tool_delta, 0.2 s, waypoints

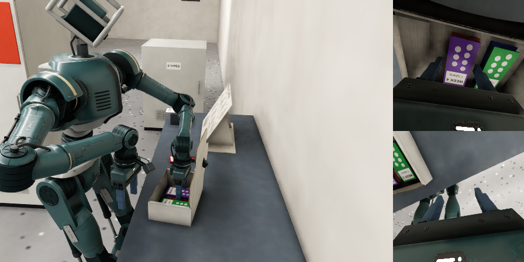R -191 590 810, -1 100 0, -25 0 -97, 72. L -32 725 1047, -1 100 0, -21 -1 -98, 72. Base. Camera 753, 2 40 92, 100 -4 0

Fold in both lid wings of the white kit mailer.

R519487486502498521466 L499499462500500500465 B500500500
